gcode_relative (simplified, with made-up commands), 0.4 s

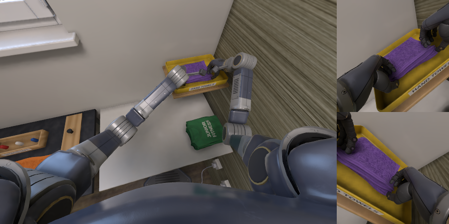R 627 -323 1145, 14 1 -99, 97 21 14, 26, tips 15 26 125, 22 68 126, 4 67 125, -12 67 121, -28 69 109. L 593 -151 1149, 16 -23 -96, -98 5 -18, 27, tips 15 -26 124, 21 -67 125, 4 -68 125, -12 -68 122, -28 -69 109. Base. Head -6 60. Camera 100 -8 1665, 49 -5 -87, -11 -99 0

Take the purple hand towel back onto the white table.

T1 G91 G1 X4.9 Y1.3 Z1.5 A-0.2 B1.2 C0.0 S11.7
T1 M100 (thumb) 0.1 6.0 0.1
T1 M100 (index) -0.3 -7.5 -0.1
T1 M100 (middle) 0.0 -7.1 0.1
T1 M100 (ring) 0.0 -7.2 0.1
T1 M100 (little) 0.3 -7.1 0.1
T2 G91 G1 X5.9 Y-0.8 Z2.6 A0.3 B4.3 C0.0 S14.6
T2 M100 (thumb) 0.2 -4.8 0.0
T2 M100 (index) 0.0 7.2 0.5
T2 M100 (middle) 0.2 6.5 -0.2
T2 M100 (ring) 0.0 7.1 0.1
T2 M100 (little) 0.3 6.5 0.0
